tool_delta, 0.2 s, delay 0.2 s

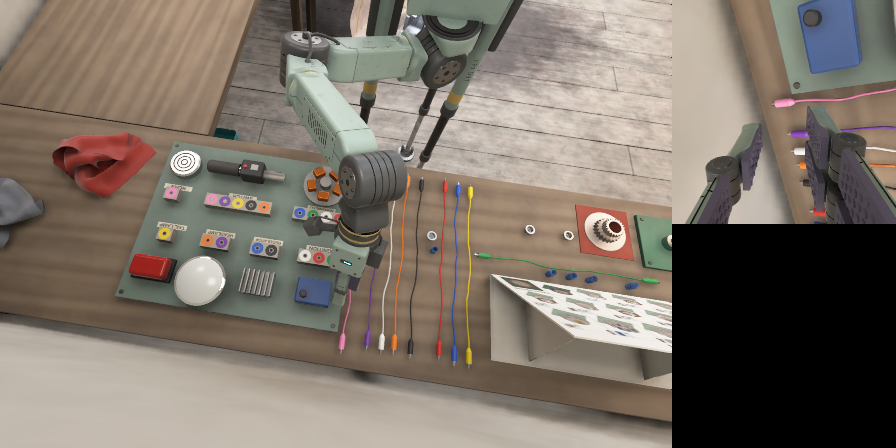R 37 599 101, -10 90 -42, 37 43 82, 31. Base. Camera 772, 4 94 35, 100 -4 0

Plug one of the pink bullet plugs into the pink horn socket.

R472463546485509568500 B500500500
